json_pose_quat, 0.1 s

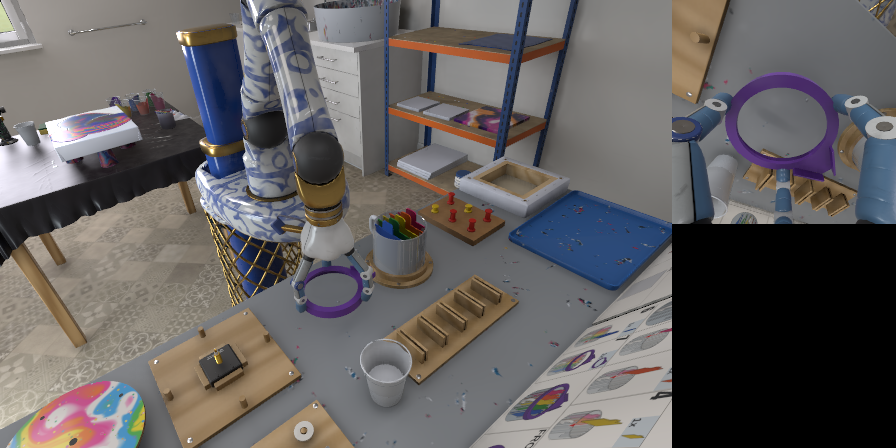R 456 -130 78, 1 0 -100, 1 100 0, 112, tips 0 -67 148, 55 30 147, -55 30 147. Camera 887 -426 570, -66 49 -56, 63 77 -7
{"arm": {"position": [0.456, -0.130, 0.078], "rotation": [0.003, 0.007, 1.000, -0.002], "gripper": 0.112, "thumb": [0.000, -0.067, 0.148], "index": [0.055, 0.030, 0.147], "middle": [-0.055, 0.030, 0.147]}}

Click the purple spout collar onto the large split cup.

{"arm": {"position": [0.454, -0.113, 0.124], "rotation": [0.001, 0.084, 0.996, 0.001], "gripper": 0.097, "thumb": [0.000, -0.036, 0.148], "index": [0.013, 0.008, 0.140], "middle": [-0.013, 0.008, 0.140]}}
